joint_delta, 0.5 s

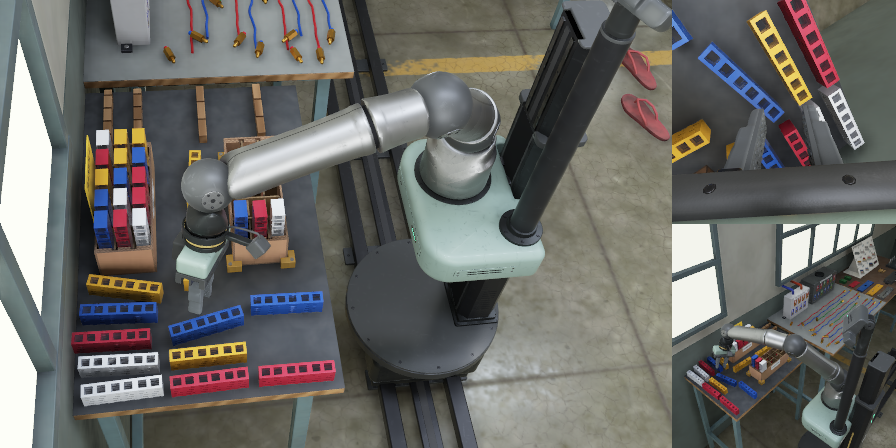R joints -57 40 -46 76 44 67 29, 579 347 966, 11 27 -96, 38 88 29, 31. Torso joints 409. Base. Camera 562 994 2093, -16 -56 -81, -98 15 9

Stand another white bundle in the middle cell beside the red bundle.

R477598494384421444459500 B500500500
